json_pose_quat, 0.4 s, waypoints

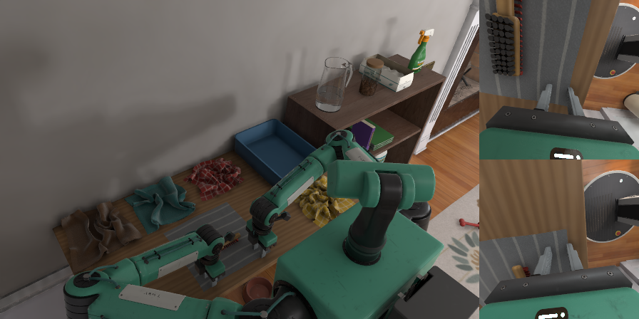R 414 -63 13, 1 1 -100, -100 5 0, 31. L 426 139 13, 0 0 -100, -100 5 0, 30. Base. Camera -157 535 1158, 57 -49 -66, -62 -78 4
{"right": {"position": [0.414, -0.063, 0.013], "rotation": [0.004, -0.691, 0.723, 0.001], "gripper": 0.031}, "left": {"position": [0.426, 0.139, 0.013], "rotation": [0.002, 0.689, -0.725, 0.000], "gripper": 0.030}, "base": [0.000, 0.000, 0.000]}

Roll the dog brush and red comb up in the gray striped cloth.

{"right": {"position": [0.415, -0.063, 0.010], "gripper": 0.028}, "left": {"position": [0.426, 0.140, 0.010], "rotation": [0.002, 0.689, -0.725, -0.001]}}
